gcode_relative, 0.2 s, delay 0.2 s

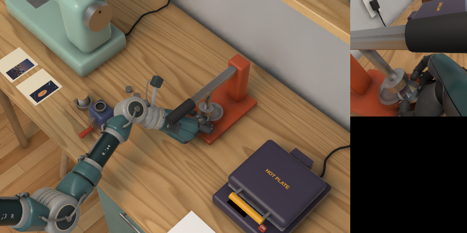R 759 -240 42, 79 4 -61, 5 -100 0, 24, tips 17 20 107, 16 73 108, 6 44 67, -10 42 59, -22 41 54. Camera 98 -852 1378, 38 41 -83, 72 -70 -2

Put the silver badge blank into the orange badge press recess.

G91 G1 X10.9 Y-0.5 Z1.8 A-0.2 B-3.4 C-0.2 S9.1
M100 (thumb) 0.0 -2.1 0.2
M100 (index) 0.1 1.9 -0.2
M100 (ring) -1.0 -0.3 1.0
M100 (little) 0.8 0.0 1.0
